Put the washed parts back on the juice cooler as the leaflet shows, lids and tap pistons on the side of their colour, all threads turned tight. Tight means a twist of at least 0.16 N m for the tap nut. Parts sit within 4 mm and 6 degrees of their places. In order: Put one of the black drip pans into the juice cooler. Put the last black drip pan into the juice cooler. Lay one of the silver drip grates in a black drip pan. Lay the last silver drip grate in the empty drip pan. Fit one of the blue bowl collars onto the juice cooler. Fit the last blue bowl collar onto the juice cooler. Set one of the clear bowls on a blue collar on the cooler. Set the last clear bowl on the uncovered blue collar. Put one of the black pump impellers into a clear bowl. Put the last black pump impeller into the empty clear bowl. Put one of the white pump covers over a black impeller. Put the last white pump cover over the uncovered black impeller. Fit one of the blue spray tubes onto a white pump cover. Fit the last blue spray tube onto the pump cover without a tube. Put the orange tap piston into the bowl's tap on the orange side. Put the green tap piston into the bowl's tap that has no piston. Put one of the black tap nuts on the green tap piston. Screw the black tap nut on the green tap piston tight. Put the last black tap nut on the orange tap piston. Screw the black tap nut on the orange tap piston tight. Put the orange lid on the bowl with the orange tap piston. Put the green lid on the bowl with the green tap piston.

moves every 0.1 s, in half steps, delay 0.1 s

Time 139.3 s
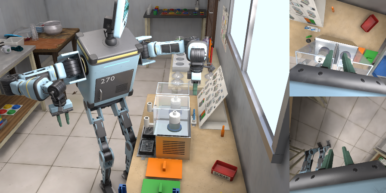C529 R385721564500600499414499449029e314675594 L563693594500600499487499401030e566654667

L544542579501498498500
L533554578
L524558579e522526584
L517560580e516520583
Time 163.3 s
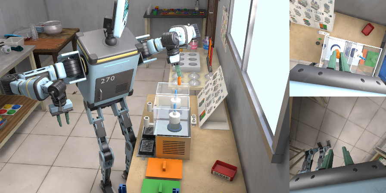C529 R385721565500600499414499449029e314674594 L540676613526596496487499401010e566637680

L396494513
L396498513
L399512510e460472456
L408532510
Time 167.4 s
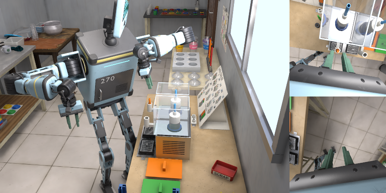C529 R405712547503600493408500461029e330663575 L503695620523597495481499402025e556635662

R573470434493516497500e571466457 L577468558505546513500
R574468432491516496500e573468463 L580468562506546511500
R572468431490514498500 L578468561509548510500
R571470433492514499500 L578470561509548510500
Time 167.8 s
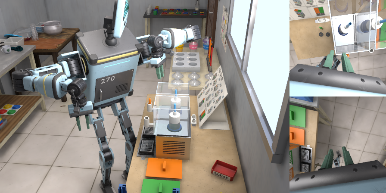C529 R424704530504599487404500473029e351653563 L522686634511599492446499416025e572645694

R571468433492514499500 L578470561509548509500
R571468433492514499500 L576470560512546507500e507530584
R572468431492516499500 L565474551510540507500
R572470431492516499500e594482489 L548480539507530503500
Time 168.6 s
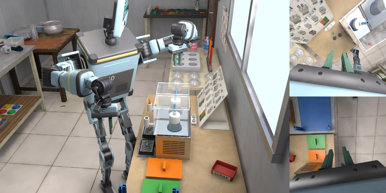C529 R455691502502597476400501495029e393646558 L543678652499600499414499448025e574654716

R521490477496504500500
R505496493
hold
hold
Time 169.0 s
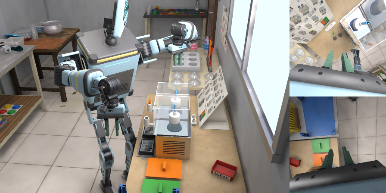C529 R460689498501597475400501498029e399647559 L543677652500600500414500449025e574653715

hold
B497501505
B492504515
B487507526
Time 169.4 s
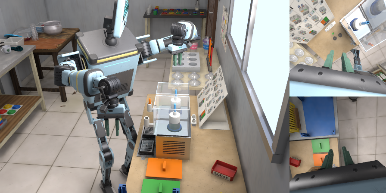C529 R460689498501597475400501498029e399646559 L543678652500600500415500448025e573653716

B481510535
B475512544
L501500503 B471513552
B467515560
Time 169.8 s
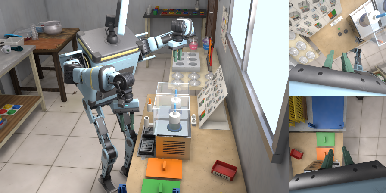C529 R479689511504597475401501487029e411646565 L545678673500600500420500440025e568653740

B464516566
B461518571
B459518575
B457519577
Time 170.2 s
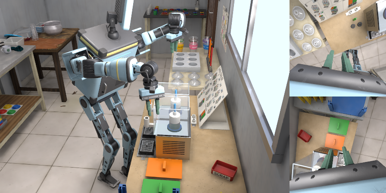C529 R509689540509597476405501468029e432646580 L542678713500600500434500425025e551653783

B457519579
B457519578
B458518576
B460517572
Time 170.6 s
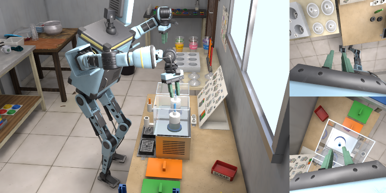C529 R537689584514597479416501446029e453646604 L527678759500600500454500411025e520653829

B463516567
R500502496 B466515562
B470514555
B475512547
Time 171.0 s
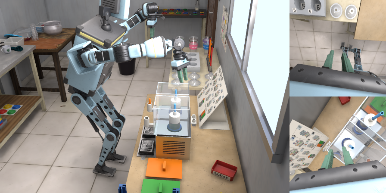C529 R551689626518597482429501430029e465646628 L506678795501600500473500404025e484653862

B480510538
L502500496 B485508529
B490505519
B495502508
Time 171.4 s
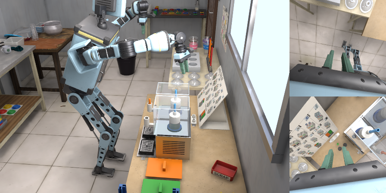C529 R556689651521597485438501421029e471647643 L490677814501600500486500401025e460653877

hold
hold
hold
hold
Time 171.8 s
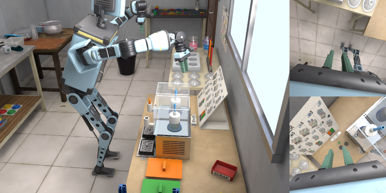C529 R557689654521597485439501421029e471647644 L488678815500600500487500401025e457653879

hold
hold
hold
R500524500
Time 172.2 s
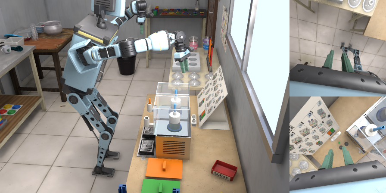C529 R556689654521597485439501421029e471647644 L488678815500600500487500401025e457653879

R499550502
R502572501
R502586501
R499596502e505536489
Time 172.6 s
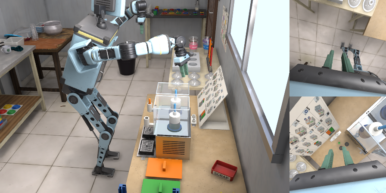C529 R557698654521597485439501421029e471651642 L488678815500600500487500401025e457653879

R499596502
R499594502
R500596500
R502596501
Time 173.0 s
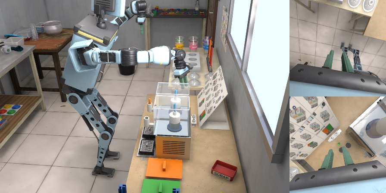C529 R557720655521597485439501421029e472660640 L488678815500600500487500401025e457653879

R501594503e508542508
R500594504e507544510
R501590503e508546512
R499576502e506540511
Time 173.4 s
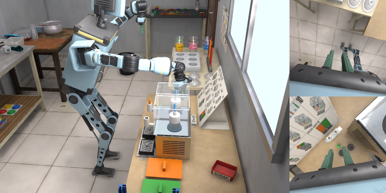C529 R557741655521597485439501421029e474670642 L488678815500600500487500401025e457653879

R502554501e503526512
R500530500e501516507
hold
hold
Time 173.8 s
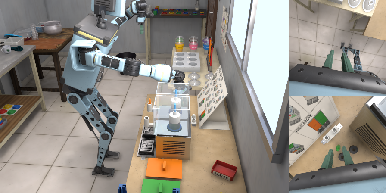C529 R557754655521597485439501421029e475677644 L488677815500600500487500401025e457653879

hold
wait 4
R501500503
hold
R500500500
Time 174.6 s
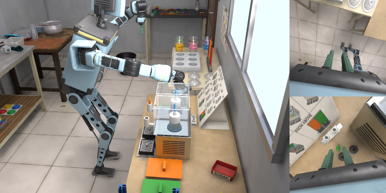C529 R557753655521597485439501421029e475677644 L488678815500600500487500401025e457653879

hold
R500512500
R500534500500498500500
R500546500
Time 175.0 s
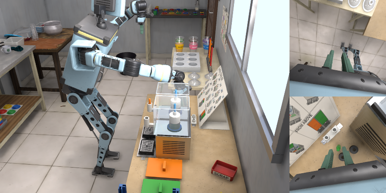C529 R557754655521597485439501421029e475678644 L488677815500600500487500401025e457653879

R500540500
R500526500
R500516500
R499508502
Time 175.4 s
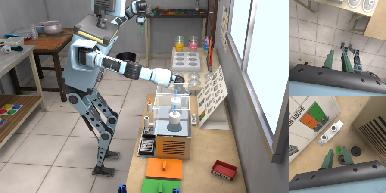C529 R557763655521597485439501420029e475683647 L488678815500600500487500401025e457653879

hold
hold
R501500498500500500471
hold
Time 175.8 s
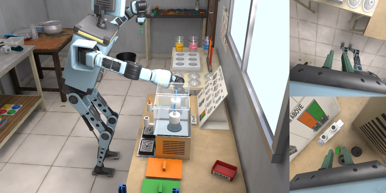C529 R557764656521597485440501420029e475684647 L488678815500600500487500401025e457653879

hold
hold
hold
hold
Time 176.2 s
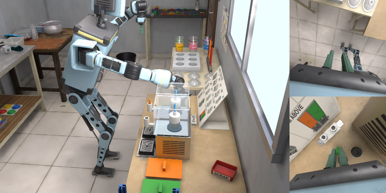C529 R557764655521597485440501420010e475684647 L488678815500600500487500401025e457653879

R498496499
R496474500
R491448500
R466434502e476442450
R438432501500498500500
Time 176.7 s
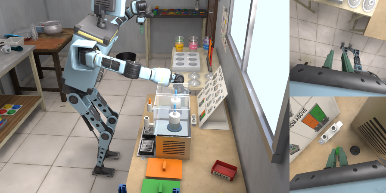C529 R556758655521597485440501420010e474680644 L488678815500600500487500401025e457653879

R422430498
R416430498502498501500
R415430495502496501500e441448437
R414430491499496502500
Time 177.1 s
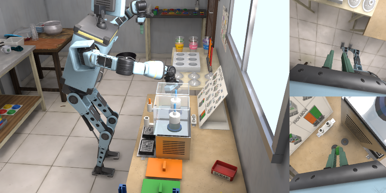C529 R541742655523596486441502419010e464667628 L488678815500600500487500401025e457653879

R414430486
R416430482501498503500
R419430475501496503500
R422430470500496500500
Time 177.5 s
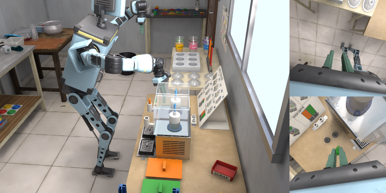C529 R522727652523596486443501418010e449659615 L488678815500600500487500401025e457653879

R425432462500496500500
R430430456499496502500e417490465
R437430446499496502500e419496471
R442432437499496502500e418508473
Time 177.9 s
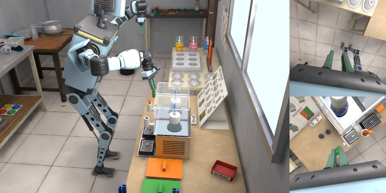C529 R506711644524596486446501416010e430656606 L488678815500600500487500401025e457653879

R449438427501496503500e424512479
R458448418501494503500
R468466405
R478482396498496499500
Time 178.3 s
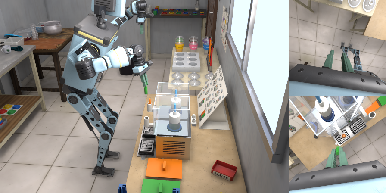C529 R494698628524596487449501414010e414659601 L488678815500600500487500401025e457654879

R489494392498496499500
R500496391500496500500
R509496390500496500500
R516500394498496499500
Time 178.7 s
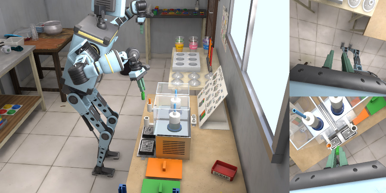C529 R491695605524596488452501412010e405664600 L488677815500600500487500401025e457654879

R521514398
R523532408497498501500e520490504
R519546438e514494502
R512548468498498499500
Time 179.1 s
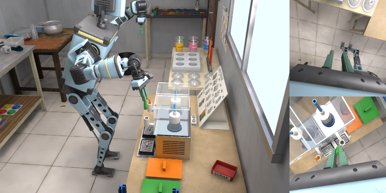C529 R495698582524597489454501411010e408664600 L488677815500600500487500401025e457653879

R505534489
R501510498
hold
hold
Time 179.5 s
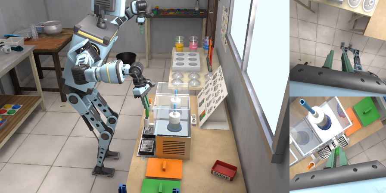C529 R497705578524596488455500411010e409664600 L488678815500600500487500401025e457653879

R498510505500502500500
R494518508
R496518505
R498516499
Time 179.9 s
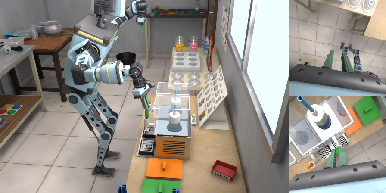C529 R496707579524596488454500411010e408665600 L488678815500600500487500401025e457653879

R500510500
hold
hold
R500522500
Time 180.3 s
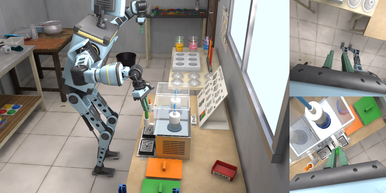C529 R496709579524596488454500411010e407666600 L488678815500600500487500401025e457653879

R500542500
R500546500
R500536500
R500524500
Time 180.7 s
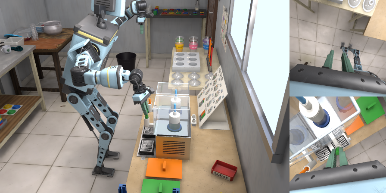C529 R496716579524596488454500411010e407667600 L488678815500600500487500401025e457653879

R500512500500500500515
R500504500
hold
hold
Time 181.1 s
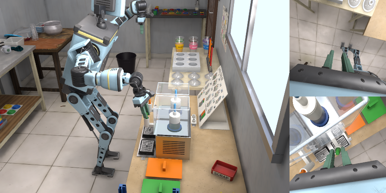C529 R496720579524596488454500411025e407668600 L488678815500600500487500401025e457653879

R500496500
R500474500
R498450504501500498531
R489438524499504497500
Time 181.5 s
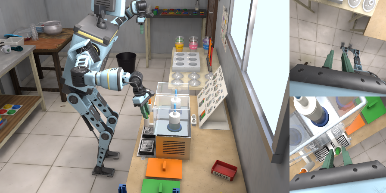C529 R496718579524596488454500411025e407667600 L488678815500600500487500401025e457653879

R476440549498508499500
R468460571499510497500
R466484588497514497500
R468510593497516497500
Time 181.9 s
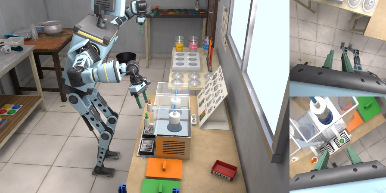C529 R491706589526596486450501414056e402668599 L488678815500600500487500401025e457653879

R474532593498516495500
R484546591498516495500
R491552590497516497500
R502552590497518497500
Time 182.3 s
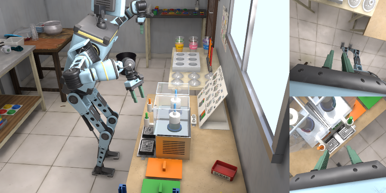C529 R486711609527594480439500421056e397670599 L488678815500600500487500401025e457653879

R511552588496520494500e556480501
R525554583496520494500e583472506
R539556574496520494500e604468513
R552562565495522496500
